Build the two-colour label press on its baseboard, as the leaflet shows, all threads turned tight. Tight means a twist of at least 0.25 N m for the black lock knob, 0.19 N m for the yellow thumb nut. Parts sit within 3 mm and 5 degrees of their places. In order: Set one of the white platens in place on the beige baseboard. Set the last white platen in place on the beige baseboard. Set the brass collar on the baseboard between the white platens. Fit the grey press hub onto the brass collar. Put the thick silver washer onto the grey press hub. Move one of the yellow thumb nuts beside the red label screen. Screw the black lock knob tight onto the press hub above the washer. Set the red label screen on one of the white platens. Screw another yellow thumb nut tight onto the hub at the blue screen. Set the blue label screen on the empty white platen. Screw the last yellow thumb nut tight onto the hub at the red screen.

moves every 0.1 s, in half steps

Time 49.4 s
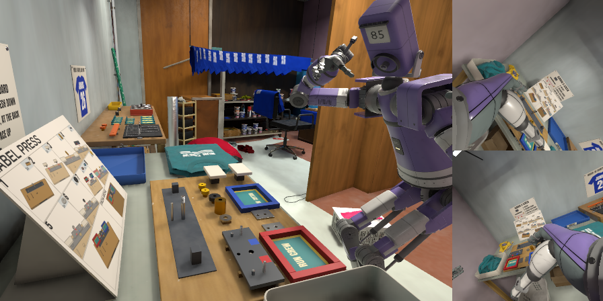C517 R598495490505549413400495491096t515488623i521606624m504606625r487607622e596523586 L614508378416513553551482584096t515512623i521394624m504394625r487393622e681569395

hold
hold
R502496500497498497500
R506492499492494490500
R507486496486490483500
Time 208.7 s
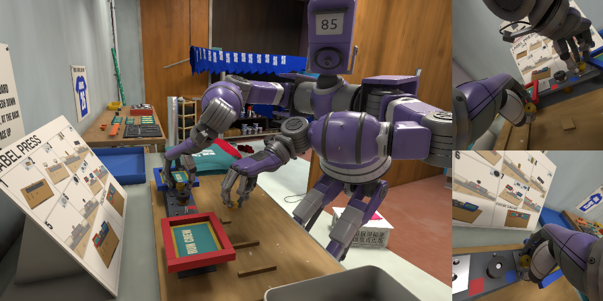C517 R470572412500600500407500538035t515518624i525568625m504568625r490541561e509513476 L507570384470594483578535552018t515470624i523437625m506438625r490457556e607525368

Rt500503500m502505500
Rt500504501r500500503
R500498500m501500501
R500498500500482500500m501500501
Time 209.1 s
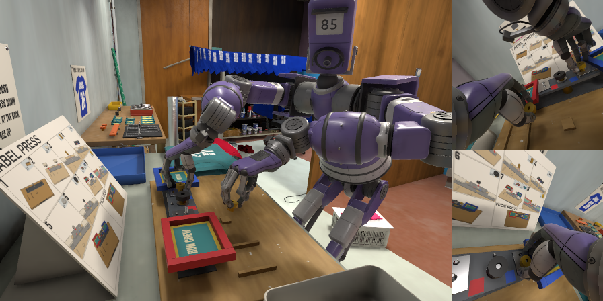C517 R470572412500600500407500537036t515521625i524572625m506573625r490540566e509513476 L507570384470594483578535552018t515470624i523437625m506438625r490457556e607525368

R500498500500446500500t500501500m500500501
R498500502500418500500m500499500e449478578
R498500502500406498500
R500500500500404498500e459486585
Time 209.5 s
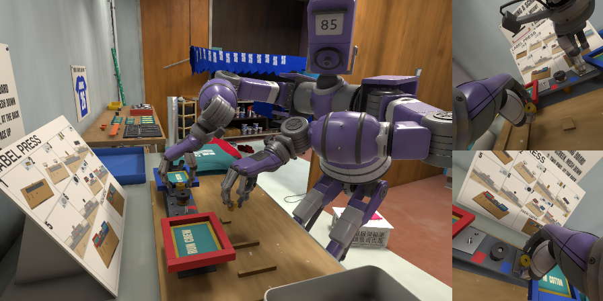C517 R470572412500600500401500488035t515522624i524572625m507572625r490540566e500510490 L507570385470594483578535552018t515470624i523437625m506438625r490457556e607525368

R500500500500402500500
R502500500500404500500
R500500500498404498500
R498500500498408498500t500505500i500495500m500495500e485520542
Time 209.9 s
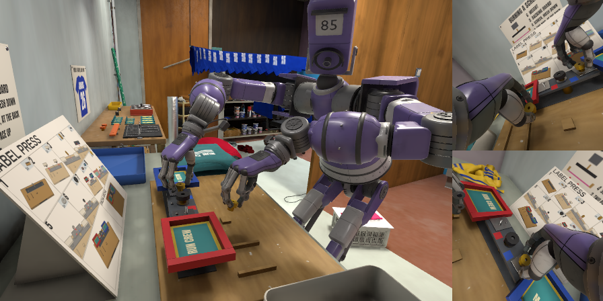C517 R471572412500600500439500421035t515522624i524572625m507572625r490540566e494511504 L507570385469594483578535552018t515470624i523437625m506438625r490457556e607525368

R496500501498414498500
R498498500498426498500t500505500m500495500
R500502500500454500500t500504500i500495500m500495500
R500504500t500504500m500495500
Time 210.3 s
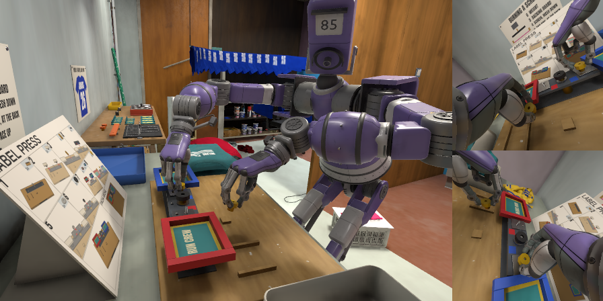C517 R470572412500600500478500402023t515527625i524565625m507565625r490540566e493516508 L507570385470594483578535552018t515470624i523437625m506438625r490457556e607525368

R502504498500496500500t500504500i500495500m500495500
Rt500499500i500495500m500495500 Lt502486496i499508498
Rt500499500i500495500m500495500
R500502500500506500500i500501500m500495500
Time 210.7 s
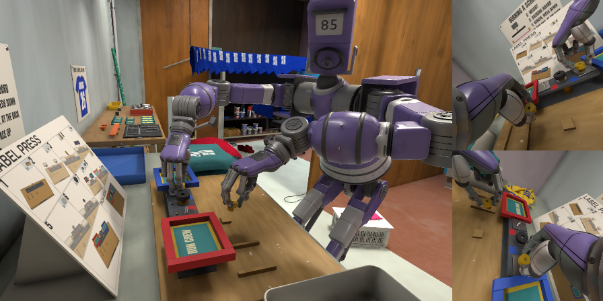C517 R470572412500600500478500402020t515526625i524562626m507560626r490540566e493517508 L507570384470594483578535552018t516470624i523437625m506439625r490457556e607525368

R500502502500532500500t501508498i499497499m500498499
R500502502500562500500t502519495i498492498m499495497r500500498
R500502502500576500500t503528490i498486495m499489494r500500497e507460484
R500500500500576500500t504522493i498489496m499490495
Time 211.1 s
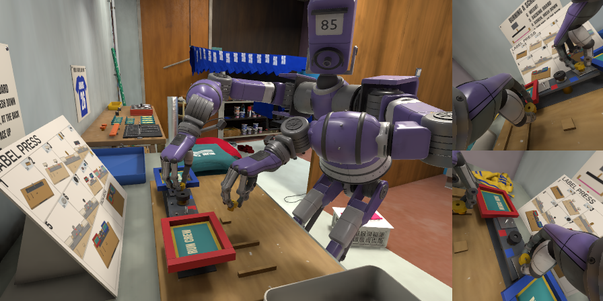C517 R470573412500600500445500417016t513529624i524561626m506560625r490540564e493512507 L507570385470594483578535552018t516470624i523437625m506439625r490457556e607525368

R500500498500562500500t505520494r500500497
R500500498500546500500t506521493r500500497
R500500498500538500500t507524492i498489496m499489495
R500500498500536500500t508527490i498488496m499488494r500501497
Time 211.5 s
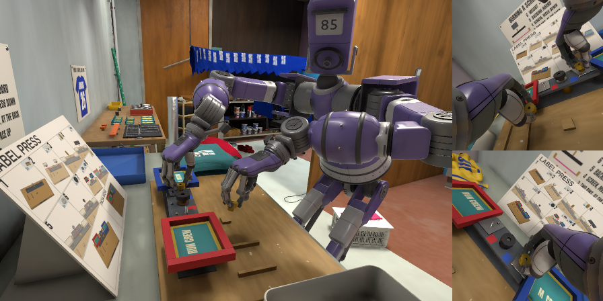C517 R470573412500600500417500445016t511529624i524560625m506560625r490540560e495509501 L507570385470594483578535552018t516470624i523437625m506439625r490457556e607525368

R500500498500534500500t509529489i498487495m499487493e511492473
R499500496500534500500r500501497 Lt500486496
R499500496500534500500t511528489m500488494
R499498496500532500500
